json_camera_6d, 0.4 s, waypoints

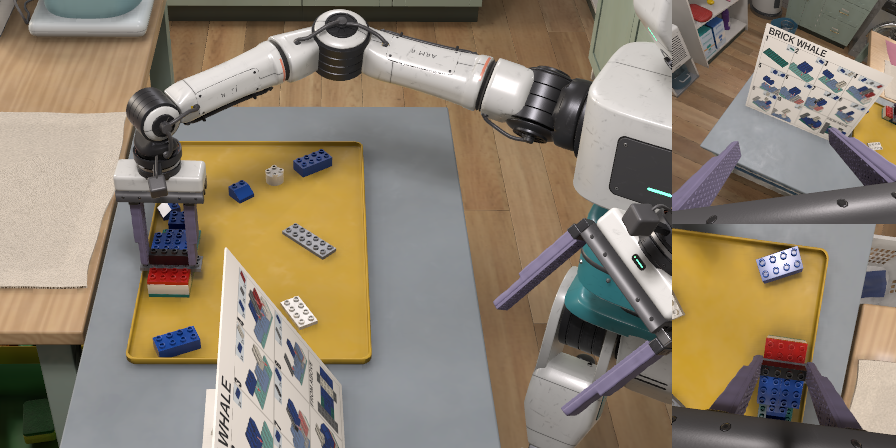R -259 47 1736, -1 78 63, -100 -2 1, 62. L 222 138 1210, -65 64 42, -45 -76 46, 128. Base. Camera 1185, 1 -78 -62
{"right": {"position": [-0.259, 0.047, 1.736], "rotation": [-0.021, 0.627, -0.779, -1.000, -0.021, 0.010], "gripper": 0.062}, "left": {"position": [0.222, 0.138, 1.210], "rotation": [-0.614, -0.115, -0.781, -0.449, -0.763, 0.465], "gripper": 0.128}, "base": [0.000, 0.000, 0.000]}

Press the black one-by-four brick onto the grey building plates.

{"right": {"position": [-0.259, 0.054, 1.741], "rotation": [-0.023, 0.629, -0.777, -1.000, -0.019, 0.014], "gripper": 0.052}, "left": {"position": [0.221, 0.138, 1.211], "rotation": [-0.614, -0.115, -0.781, -0.449, -0.763, 0.465], "gripper": 0.128}, "base": [0.000, 0.000, 0.000]}
